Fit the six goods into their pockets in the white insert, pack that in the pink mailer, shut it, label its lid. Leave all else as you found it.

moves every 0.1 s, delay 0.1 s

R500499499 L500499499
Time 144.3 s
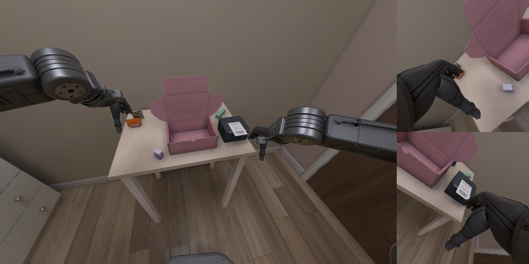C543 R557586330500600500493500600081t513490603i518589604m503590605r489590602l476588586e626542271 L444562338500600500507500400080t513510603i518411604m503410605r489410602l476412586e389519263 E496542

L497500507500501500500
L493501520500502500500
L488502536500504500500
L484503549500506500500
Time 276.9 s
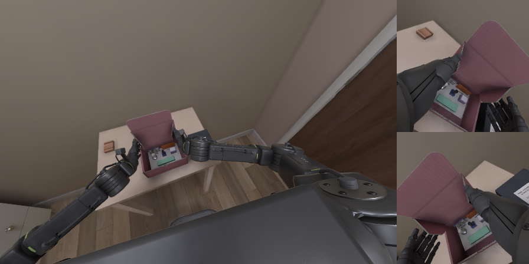C554 R468622330406535501518545588025t547587562i523621580m504628587r485621582l467603571e579601299 L452622323567535565573455449025t547413562i523378581m504372587r485377581l467397571e394597224 E485554

Ri500496505m500501500 Lm499499498
R505500501499497501500m500501499 L496499498500502499500m499499497
R518499506499495501500i500496504 L484499493500505499500m500499497
R531499513499493501500 L470498489500507500500i499503503m500499496
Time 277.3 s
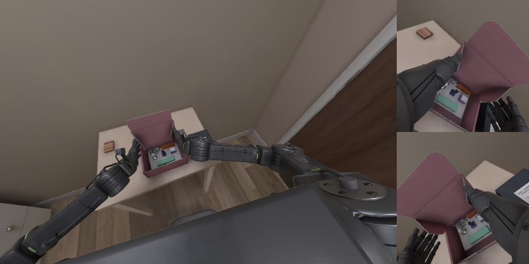C554 R469622330406535501518545588025t547587562i523621581m504629586r485621582l467603571e580601299 L452622323568534565573454449024t547413562i522379581m503373588r485378582l467397571e394596224 E485554

R541499520499493501500i499497503m500499500 L458498488500507500500m500498495
R545498527499493500500m500499500e541463506 L450498489500506500500m500498496
R547498532500494500500i500502498m500503496e538460506 L446498491500505500500i500499499m500500501
R544498532500496500500i500503497e532462506 L448497493500504500500i501498498m500502503
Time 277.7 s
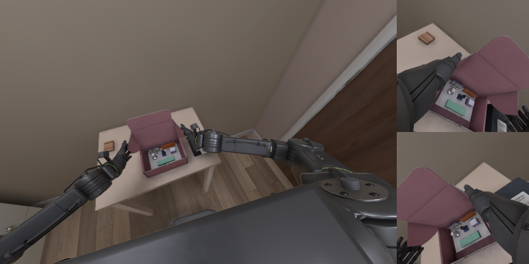C554 R480622335406534493510546588021t547587562i522617585m504624591r485621582l467603571e591593300 L440621320572534560569454444024t547413562i522382584m503371584r485378582l467397571e385584218 E485554

R539499529500497500500i500503497 L454498495500504500500i501498498m500501502
R530498522500498500500 L465498496
R518498513 L479499497
L491499498
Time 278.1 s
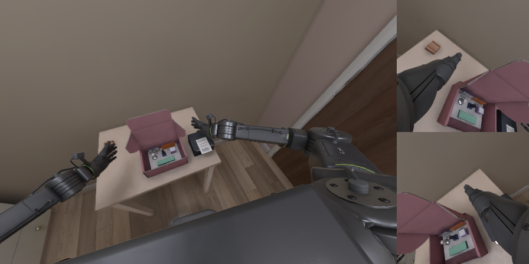C554 R493621345407534489507546588024t547587562i522620582m504626589r485621582l467603571e601581302 L424621318575534556566454440024t547413562i522380582m503372586r485378582l467397571e380570214 E485554

Rm500499500
Rm500503496
Rm500503496
Lr500498498
Rm500503496 Lt507505503i499503504m500501502
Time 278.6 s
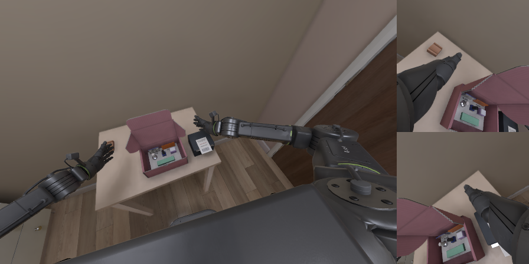C554 R495621347407534489506546588024t547587562i522621582m504626590r485621582l467603571e602580302 L422621318575534556566454440024t547413562i523380582m503371586r485378582l467397571e379568214 E485554

Lt519525516i498509510m500509509r501503503l500501501
Lt513550531i496521518m500521515r502511511l502503505
Lt486570538i496523516m500533516r503523518l506508509
Lt454573527i497521512m500526510r503523515l509513512
